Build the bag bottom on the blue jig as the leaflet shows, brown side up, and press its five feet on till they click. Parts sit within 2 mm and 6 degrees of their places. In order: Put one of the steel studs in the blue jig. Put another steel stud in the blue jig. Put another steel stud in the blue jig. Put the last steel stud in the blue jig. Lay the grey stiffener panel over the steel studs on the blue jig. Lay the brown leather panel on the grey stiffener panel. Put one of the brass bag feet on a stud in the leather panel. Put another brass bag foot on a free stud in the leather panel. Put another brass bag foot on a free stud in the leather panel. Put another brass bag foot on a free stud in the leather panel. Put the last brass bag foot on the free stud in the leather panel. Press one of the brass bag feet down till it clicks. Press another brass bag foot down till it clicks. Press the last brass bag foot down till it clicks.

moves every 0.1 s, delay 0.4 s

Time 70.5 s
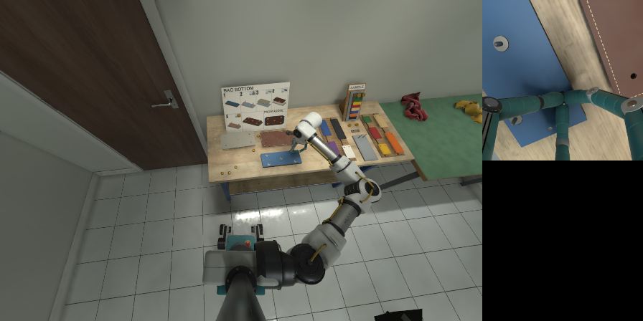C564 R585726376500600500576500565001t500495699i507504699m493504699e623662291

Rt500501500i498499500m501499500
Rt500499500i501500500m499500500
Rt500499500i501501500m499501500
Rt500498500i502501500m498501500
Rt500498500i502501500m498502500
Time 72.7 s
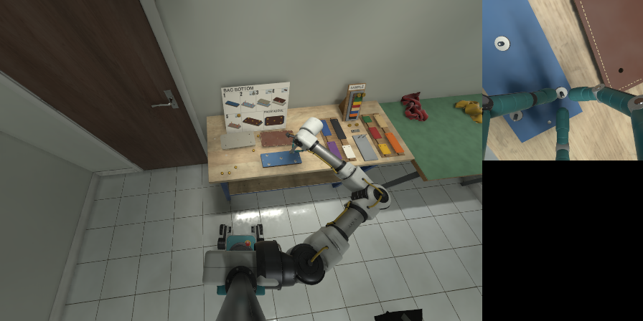C564 R585721375505598518575485564016t500486700i513507700m488507700e628660285

R497492492
R497495496504499499500
R498497498
hold
hold
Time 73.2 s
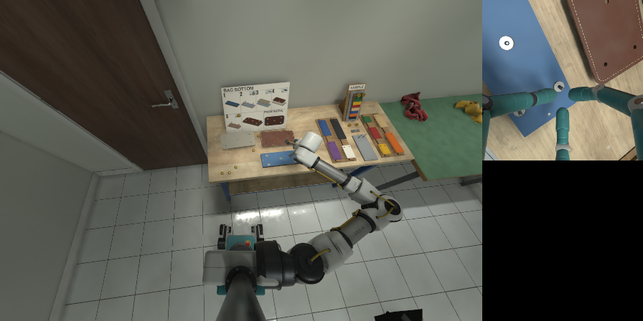C564 R584716371510591539574467558016t500486700i513507700m488507700e635660274

hold
R489498501t500495500i504503500m496503500
R477496502500501501500t500489500i509505500m491505500
R460494505501500502500t500485500i513508500m487508500
R448493506501500504500t500483500i515509500m485508500e483502529
R439492507502499505500t500483500i515509500m485509500e480502532
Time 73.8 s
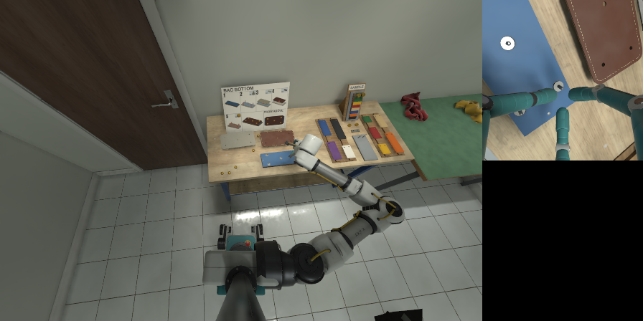C564 R584715371510591541573465558016t500486700i513507700m488507700e636661272

R436492508502499506500t500483500i515509500m485509500e477502534
R434492508502499507500t500483500i515509500m485509500e475504534
R434492508501500507500t500483500i515509500m484509500e472505535
R433491508501500507500t500483500i515509500m484509500e470505534
R433491508501500507500t500484500i515508500m484509500e467504534
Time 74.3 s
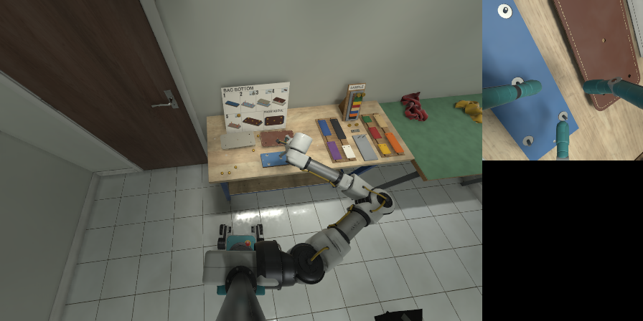C564 R568713373507590542575467558059t500464700i531518700m470518700e630662282

R433491508501500507500t500484499i515508499m485508499e466504533
R434492508501500507500t500484499i515509499m485508499e464504532
R434492508501500507500t500483500i515509500m485508500e462504530
R434492508501499507500t500484500i514508500m486508500e461503528
R437492507501499506500i509505500
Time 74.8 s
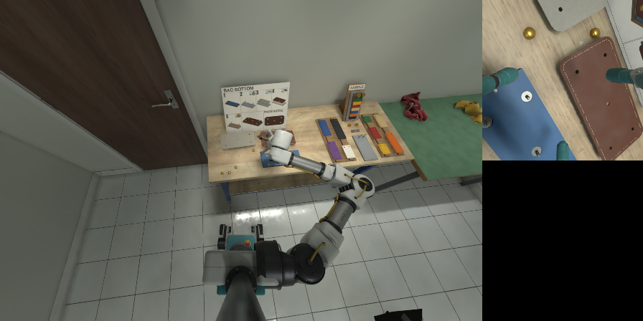C564 R541711378498590544577474558115t500436700i555532700m445532700e618663298

R442493507501499505500
R453494505501499504500
R464495504501500503500
R478496501
hold
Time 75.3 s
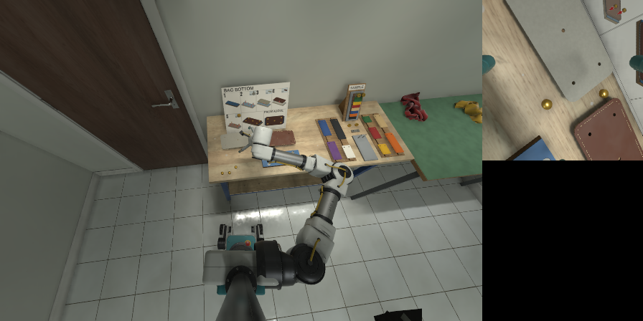C564 R515708382490589544579480558167t500410699i578545699m422545699e602664311

R496498499500500501500
hold
hold
hold
R497503504498500499500
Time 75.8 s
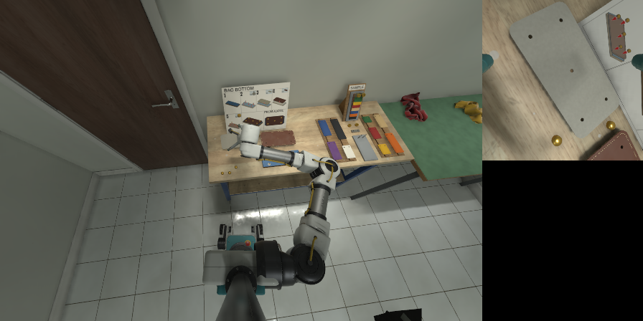C564 R501706383486588545580483558169t500409699i579546699m421545699e592665316

R496508509495500498500
R493515516490500497500
R492520520487500496500
R491523522484500494500e463493515
R491525523482499494500
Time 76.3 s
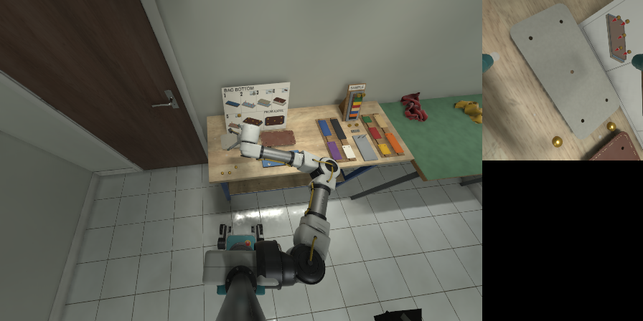C564 R501706384486588545580484558169t500409699i579546699m421545699e592665316

R492525520481499493500
R493525516481500494500
R494523511483500494500
R496519507486500495500
R497516503490500496500
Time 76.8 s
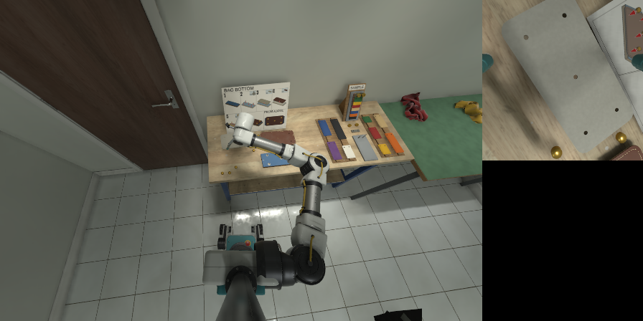C564 R498715391491596527579490560169t500409699i579546699m421545699e580663321

R499512501493500497500
R499509499
R499507499
hold
hold
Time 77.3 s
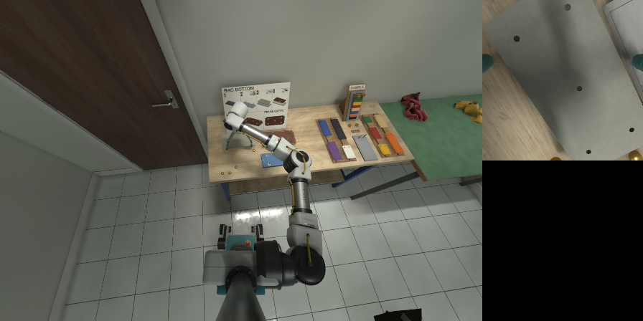C564 R498725394499600503578499562169t500409699i579546699m421545699e562662325

hold
hold
Rt500503500i498498500m503499500
Rt500509500i493496500m508496500
Rt500513500i490494500m511494500
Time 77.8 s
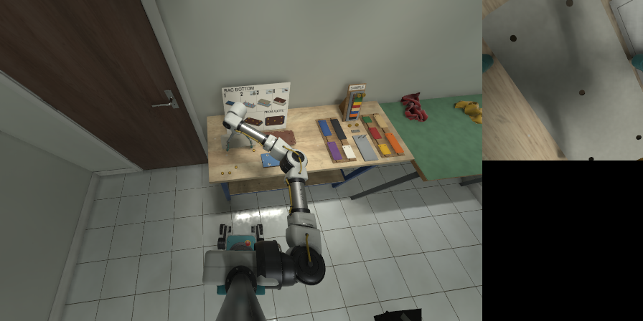C564 R498728394500600500578500562169t500409699i579546699m421545699e559663326

Rt500512500i490494500m510494500
Rt500501501i496498501m502499501
Rt500502502i488494504m507498503
Rt500507502i482490504m514496503
Rt500510502i481490504m516495503
Ri481490503m515497502
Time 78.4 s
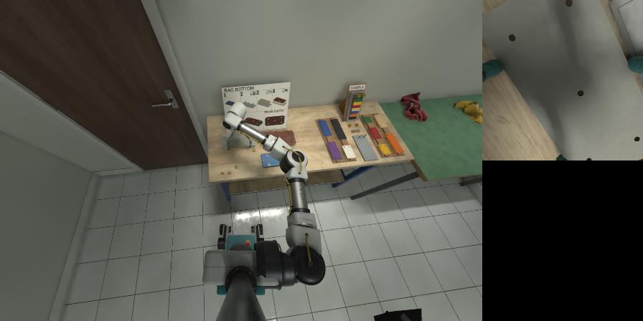C564 R498728394500600500578500562151t500421699i574542698m430539699e559663326

R499495499t500507501i483491503m512500501
R500490499i483490503m512501501
R505481497m512502501
R512475493i483489504m512502501
R527476485e534491496
R542482477e552496491
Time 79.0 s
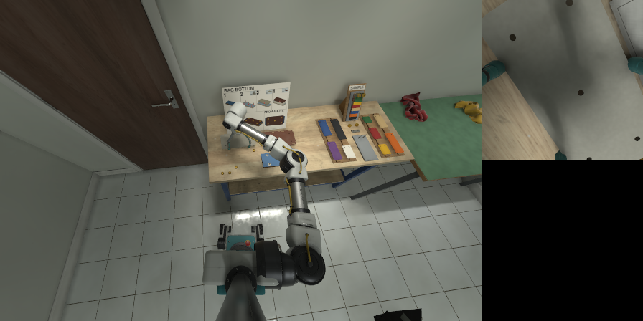C564 R497728394500600500578500562146t500423701i573542699m433536701e559663326

R553489471500501500500t500506501i481490504m510494502e563501486
R559494469e565504481
R560497468499501500500e564504477
R560498468i483489503m509499501
R559499467499501500500
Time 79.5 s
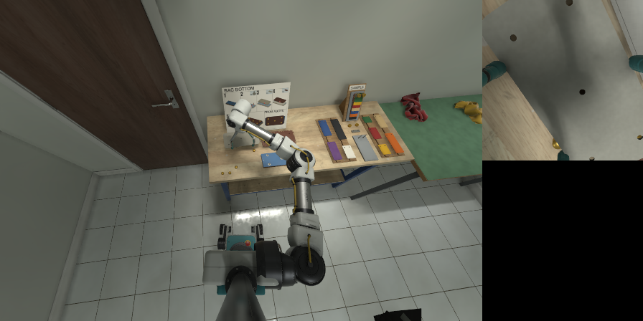C564 R505720391500600501578499562146t500424701i575542699m435539701e569660324

R559499467i483488503m508501500
R559498467499501500500
R560499468499501499500t500506501m509502501
R560499468
R558500469
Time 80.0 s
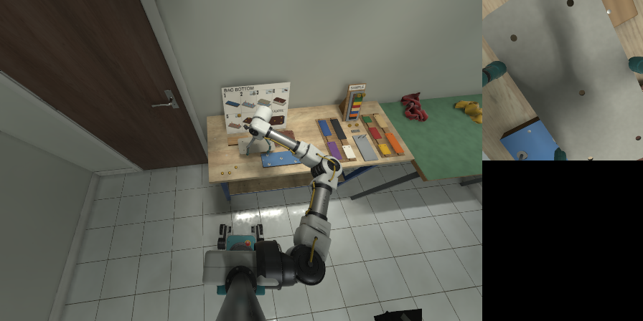C564 R529719378500600501579500561143t500424701i574543699m436533702e595661315

R551502472499501500500e540498461
R542505477
R528508484i483487504m509502501
R516510490
R507508495i482490504m508498501
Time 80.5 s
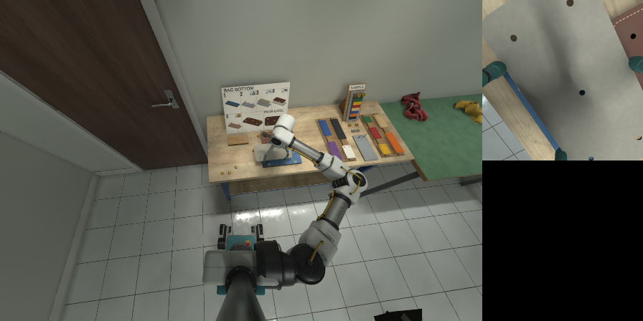C564 R551719366500600501580500560143t500424701i575543699m436534702e616663299

hold
hold
hold
hold
R499499500499500499500
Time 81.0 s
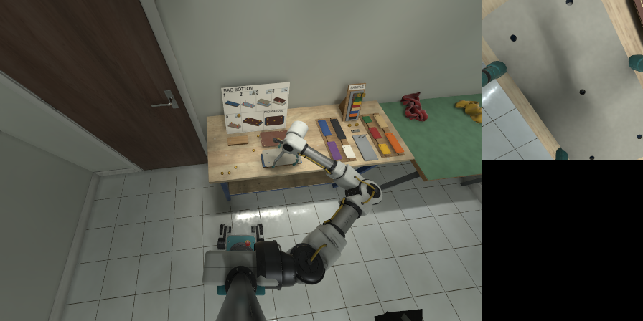C564 R565723359499600500580500560143t500424701i576542699m437535702e624663290

R499500501
R498500501499499499500
R499501500i484489503m509500501
R499502499
R499504499
R499506499
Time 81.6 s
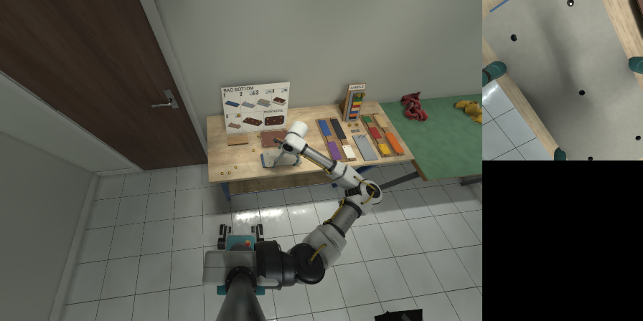C564 R565723359500600499580500560143t500424701i574543700m436533702e624663290

R499507499
R499507499
R499506499
R499504499i484488503m510501501
R499502499
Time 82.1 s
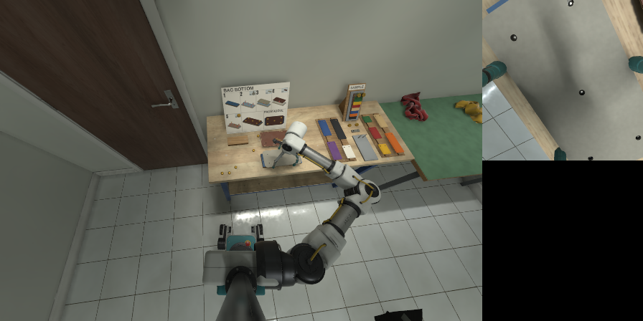C564 R565725359501600499580500560143t500424701i574543700m436533702e624664290

R499501499
Ri481490503m508498500
hold
hold
hold
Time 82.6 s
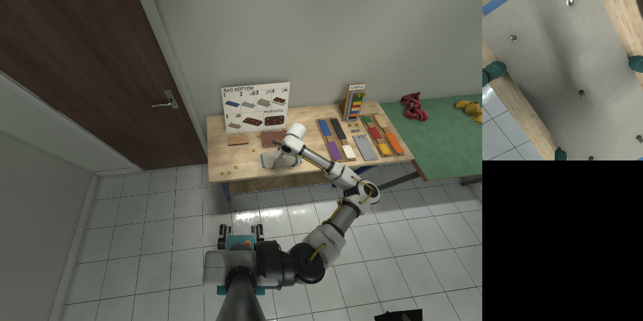C564 R565728359501600499580500560143t500424701i575542699m437534702e624665290

Rt500505501i486491503m508500501
Rt500502500i494496501m503500500
Rt500499500i501500500m499500500
Rt500499500i501501500m499501500
Rt500498500i501501500m499501500
Rt500498500i501501500m498502500
Rt500495500i503502500m496503500
Rt500490500i506503501m489509500
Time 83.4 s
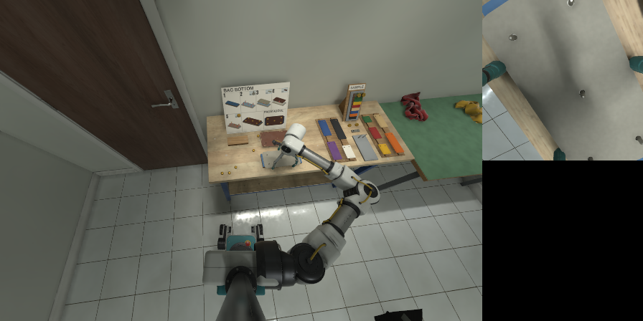C564 R565728359501600499580500560144t500424701i575544699m435533701e624665290

Rt500490499i504502501m489509499
Rt500493499i500500501m493507499
Ri497498500m497503498
R499496498i497498500m499502499
R499493498
R499488499502501500500
R499484500505501499500
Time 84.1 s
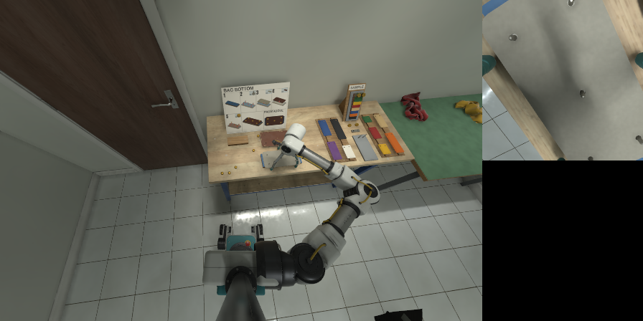C564 R565728359501600499580500560169t500411700i582547700m423543701e624665290

R498478505509501499500
R497474511512501499500
R496470519515501499500
R495469527517501499500
R494471533519502499500e501493500
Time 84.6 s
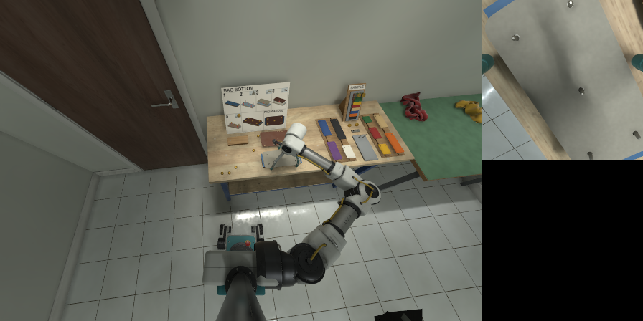C564 R565725359501600501580499560168t500410700i579546700m422545700e624664290

R494474536520502499500e500496500
R494477536520502499500
R494480533518501500500
R495485528515501500500
R496488523512501500500
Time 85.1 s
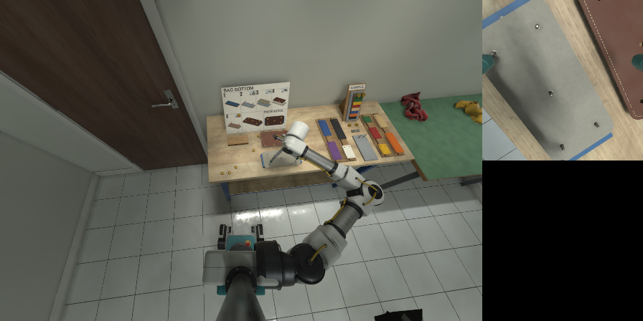C564 R565716367502598518581487558168t500410700i579546700m422545700e625662289

R497492514509500500500
R498495507
hold
hold
hold
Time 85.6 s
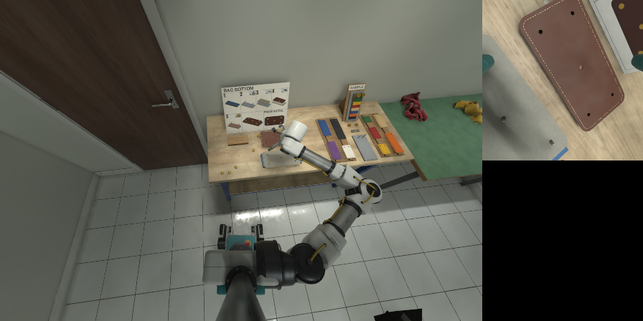C564 R563707384504590543582473550168t500410700i579546700m422545700e624662291

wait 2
R499503503497500500500
R500508509494500500500
R500515516490500500500
R500520521486500500500
R501523524483500501500
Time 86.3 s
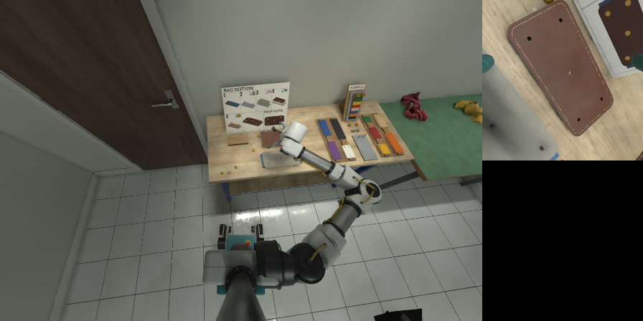C564 R563706387504588547582471549168t500410700i579546700m422545700e624663291

R501525524481500501500
R501526521480500501500
R500525517481500501500
R499522511483500501500
R499519506485500501500
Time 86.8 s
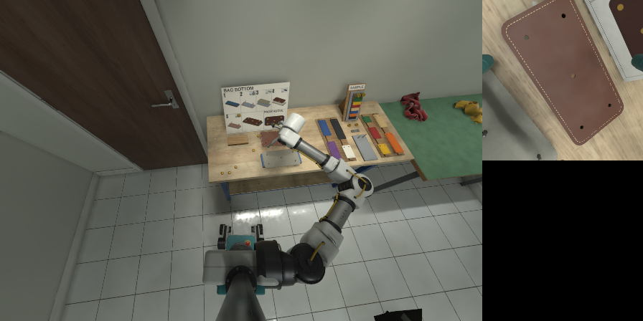C564 R563713392503594533582479553168t500410700i579546700m422545700e617663298

R499515503489500501500
R499512501492500500500e483499511
R499509500
R499506499
hold
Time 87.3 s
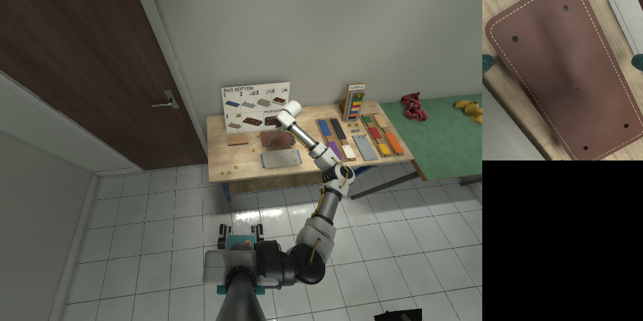C564 R564724397501600507582495557168t500410700i579546700m422545700e603663310

R500501499
hold
hold
hold
hold
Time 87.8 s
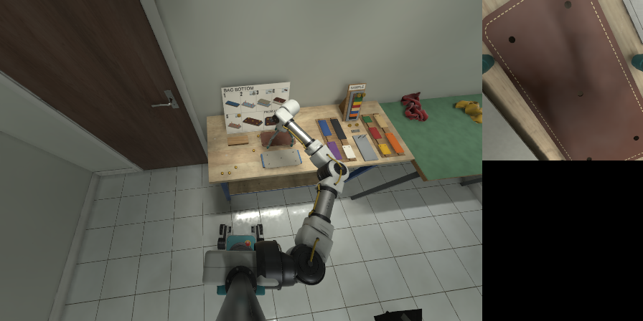C564 R564728397501600500582500557168t500410700i579546700m422545700e599663312

Rt500505500i496497500m505498500
Rt500510500i491495500m509495500
Rt500511500i490494500m510494500
Rt500511500i496498500m509494500
Rt500500501i494496502m503500501
Rt500502502i486492504m509499503
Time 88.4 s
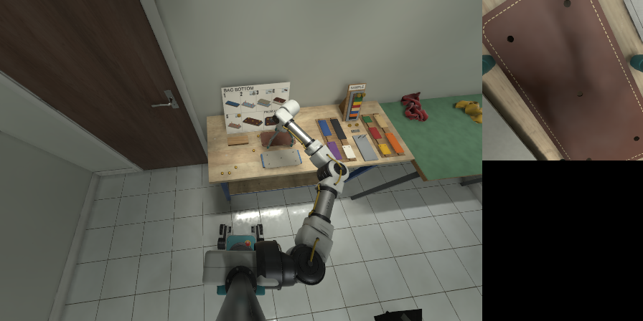C564 R564728397501600500582499557162t500413700i576544700m425544700e599663312

Rt500505502i479488504m513497503
Rt500508501i481490503m514497502
R498496499m512499502
R498493499i484491503m512501501
R499486497
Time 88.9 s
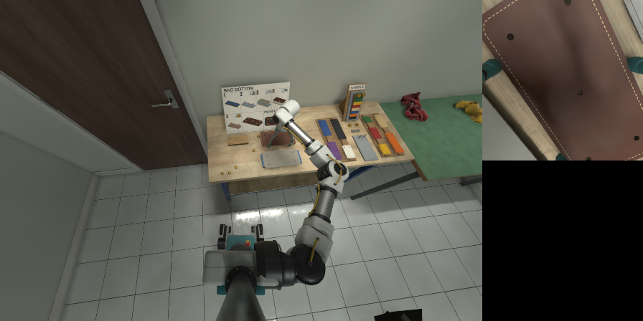C564 R564728397501600500582499557149t500420701i573542700m431538701e599663312

R499479493m512502501
R501476482
R501478466
R502484451500499500500t500506501m510494502
R503490441500498500500e541501468
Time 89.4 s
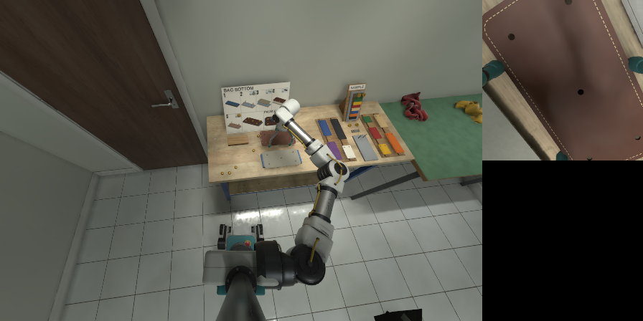C564 R564726397501600500582499557147t500423701i574542699m433538701e599662312

R503495438e541501465
R503498437499498500500m509500501e538501465
R502502442i483489504m509502501e532503468
R502505451e526503472
R501508464499499500500i484489504m509503501
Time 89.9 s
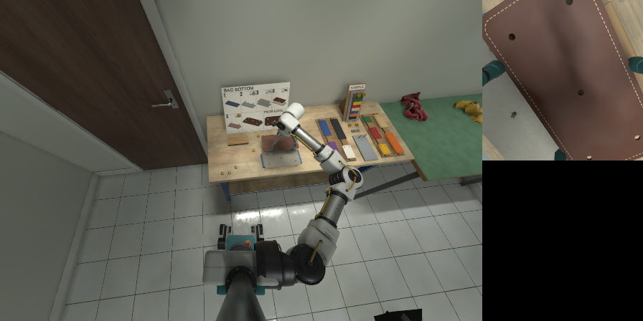C564 R565719381501600501582499558144t500423701i574542699m434534702e610661305

R500510477
R499509487499499500500
Ri482491503m508497501
R499502497
hold
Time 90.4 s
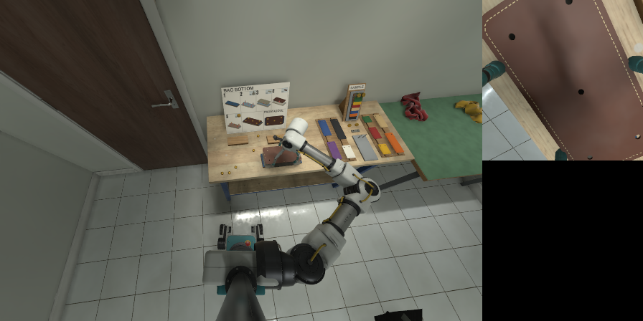C564 R566721361501600501581499559145t500424701i575542700m435535702e623662292

Ri484490503m510500501
R499499499
hold
R499500500499499499500
R499501500498499499500
R499503500498499499500i485489503m510501501
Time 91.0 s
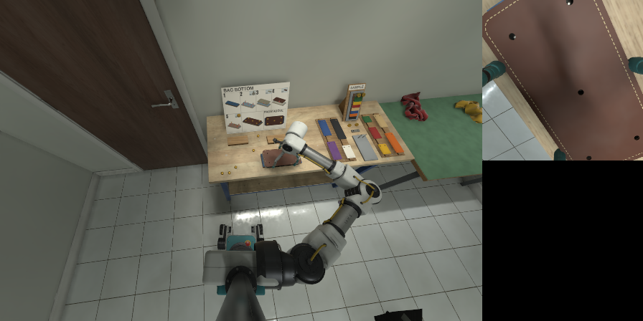C564 R566723359501600500580499560144t500424701i573543700m434534702e624663290

R499504500
R499506499
R499506499
R499505499
R499504499
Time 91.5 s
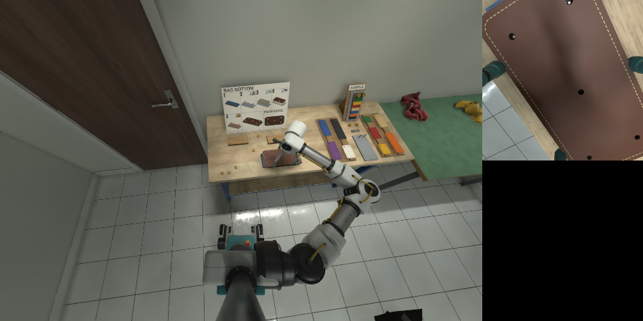C564 R566725359502600498580500560144t500424701i574542700m435534702e623663291

hold
R499502498
hold
hold
hold
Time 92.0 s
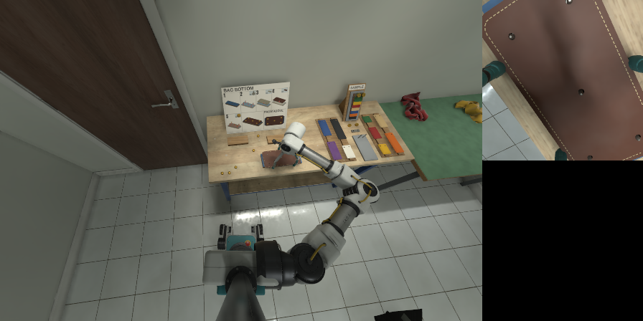C564 R566727359502600498580500561144t500424701i575542699m435535702e623664291

Rt500503501i487492503m507501501
Rt500501500i496497501m502500500
R499500499t500499500i501500500m499500500
Rt500499500i501501500m499501500
Rt500498500i501501500m498502500
Rt500498500i501501500m498502500
Rt500493500i504502500m493505500
Rt500490499i504503500m491507499
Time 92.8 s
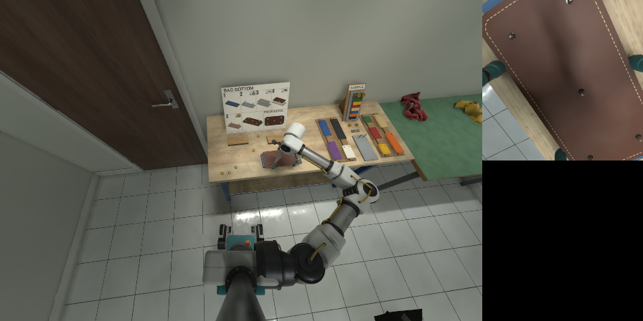C564 R566728359502600498580500560146t500423701i576542699m435534702e623665291

Rt500491499i501502501m492507499
Rt500495499i498500501m495505498
R499498499
R499495499t500499499m498502499
R499490499
R499483499t500499500
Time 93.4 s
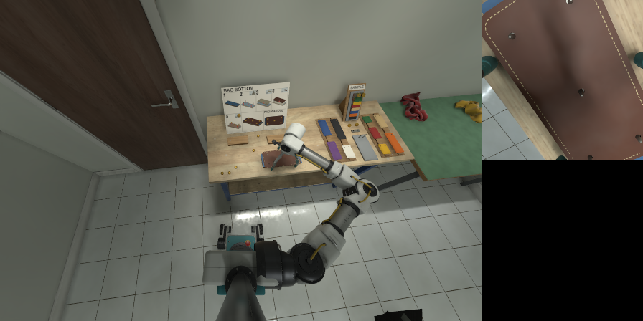C564 R566728359502600498580500561166t500412700i581546699m425542701e623665291

R499476499
R499473499
R499473499
R499481499
hold
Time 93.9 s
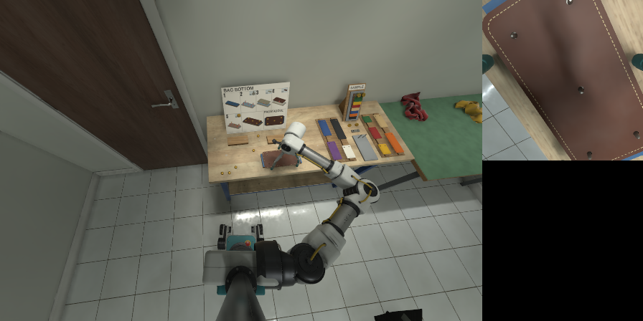C564 R566726359502600498580500561169t500409699i579546700m421545700e623664291

hold
hold
hold
R491498500502500500500t500505500i496498500m504497500
R481497502505499500500t500511500i491495500m509495500
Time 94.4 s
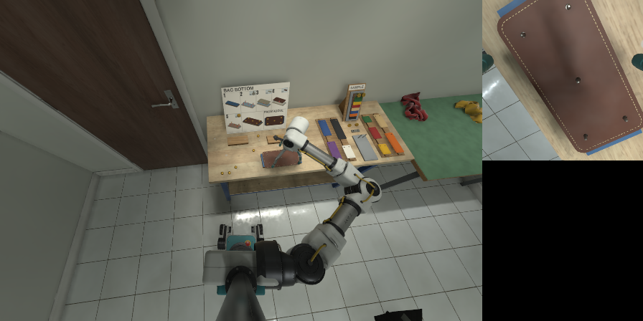C564 R566717359502600498580500561170t500409700i579546700m421545700e623661292

R468497504510499501500t500511500i490495500m510494500
R459497506514499503500t500511500i491495500m509495500
R452497507518498504500t500511500i491495500m509495500e495507504
R447496508521498505500t500511500i491494500m510495500e495508504
R444496508523497505500t500511500i491494500m510495500e495510504
R444497507524497505500t500511500i491494500m509494500
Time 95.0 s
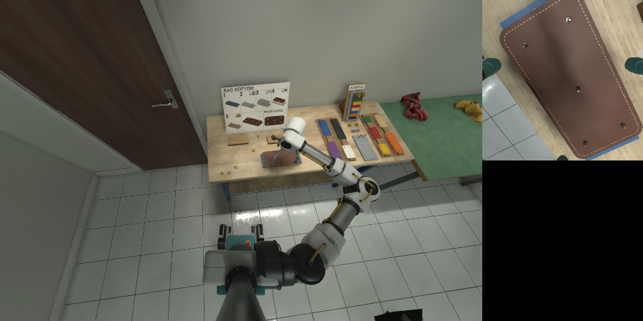C564 R561717360502600503579497561149t500419700i571541700m430540700e622661293

R449498506523498505500t500511500i490495500m509494500
R454498505520498504500t500511500i490495500m510494500
R464498504516499503500t500511500i490495500m510494500
R472498503512499502500t500511500i490494500m510494500
R483498502508499502500t500512500i490494500m510494500
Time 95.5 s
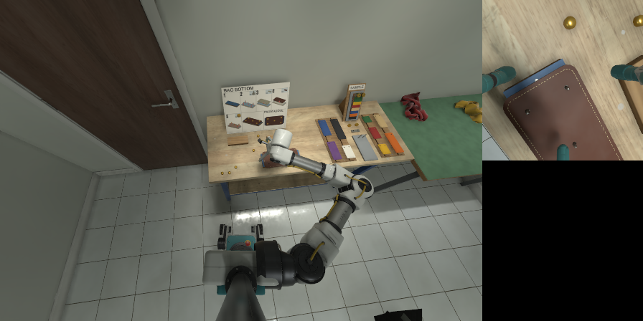C564 R540716366496595531578484560115t500437700i557532700m445532700e619665296

Rt500512500i490494500m510494500
Rt500512500i490494500m511494500
R498499499t500513500i489494500m511494500
Rt500513500i489494500m511494500
Rt500513500i489494500m511494500
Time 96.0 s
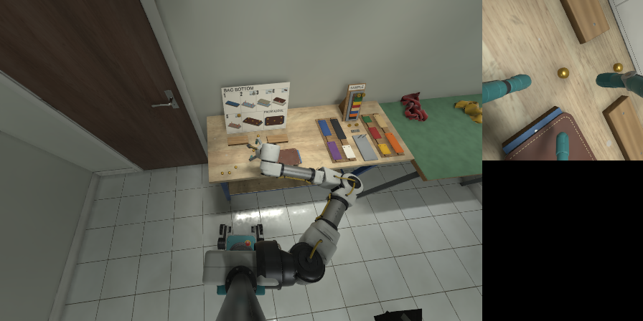C564 R526715370492586550578474557079t500456700i541524700m460523700e615671299

Rt500506500i489494500m510495500
Rt500504500i495497500m505497500
R499499500t500502499i499499499m502499499
R498502504497500499500t500501500i498499500m501499500
R496506510494500499500
